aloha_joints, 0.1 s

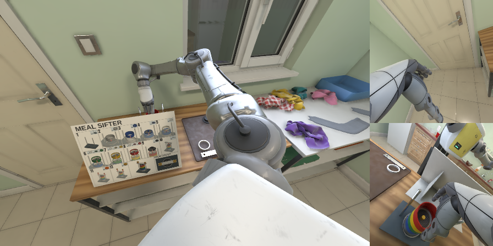R joints 76 64 -92 58 -49 99 42, 596 -378 159, 0 0 -100, -80 60 0, 59, tips 10 -1 134, 17 102 135, 7 47 80, -11 43 71. L joints 14 81 20 132 80 -94 42, 490 449 372, 0 0 -100, -100 0 0, 104, tips 9 10 133, 25 -112 135, 6 -113 135, -11 -113 131. Torso joints 704. Base. Head -51 45. Camera 106 -63 625, 44 -55 -71, -78 -62 0
[0.248, 1.417, 0.354, 2.308, 1.398, -1.644, 0.739, 1.00, 0.009, 0.010, 0.133, 0.025, -0.112, 0.135, 0.006, -0.113, 0.135, -0.011, -0.113, 0.131, 1.321, 1.110, -1.598, 1.019, -0.860, 1.727, 0.735, 0.57, 0.010, -0.001, 0.134, 0.017, 0.102, 0.135, 0.007, 0.047, 0.080, -0.011, 0.043, 0.071, 0.704, 0.000, 0.000, 0.000, -0.898, 0.787]

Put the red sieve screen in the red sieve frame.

[0.246, 1.416, 0.356, 2.309, 1.398, -1.645, 0.738, 1.00, 0.009, 0.010, 0.133, 0.025, -0.112, 0.135, 0.006, -0.113, 0.135, -0.011, -0.113, 0.131, 1.370, 1.143, -1.583, 1.037, -0.853, 1.782, 0.763, 0.52, 0.011, 0.004, 0.134, 0.017, 0.097, 0.135, 0.007, 0.047, 0.080, -0.011, 0.043, 0.071, 0.704, 0.000, 0.000, 0.000, -0.895, 0.786]
